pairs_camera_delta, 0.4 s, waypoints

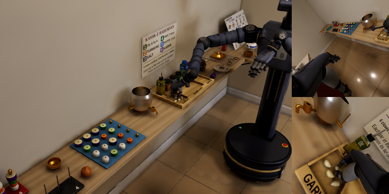R 207 -4 2193, 1 80 60, -97 -14 21, 4, tips 16 33 124, 16 58 125, 7 45 63, -10 43 56, -22 42 51. L 638 -145 1791, -1 85 53, 86 -27 44, 96, tips 15 12 123, 21 -106 124, 4 -106 125, -13 -107 122, -28 -104 102. Base. Camera 1192, 1 -85 -53

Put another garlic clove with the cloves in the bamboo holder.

R: position x=+0 y=+0 z=-1 grip=-1 thumb thumb_x=+0 thumb_y=-1 thumb_z=+0 index index_x=+0 index_y=+1 index_z=+0 ring ring_x=+0 ring_y=+0 ring_z=+0 little little_x=+0 little_y=+0 little_z=+0 | L: position x=+0 y=+0 z=+0 | base forward=+0 left=+0 turn_left=+0.0
